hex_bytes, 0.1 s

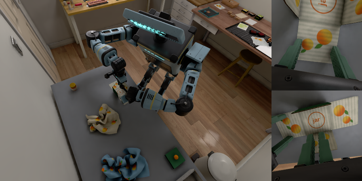R -77 824 588, -1 100 0, -60 0 80, 9. L -28 914 512, -20 93 32, 84 0 53, 55. Base. Camera 930, 4 84 55, 100 -5 0

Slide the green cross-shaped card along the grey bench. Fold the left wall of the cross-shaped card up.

800800800800800800E9A8008008008008008007D1800800800
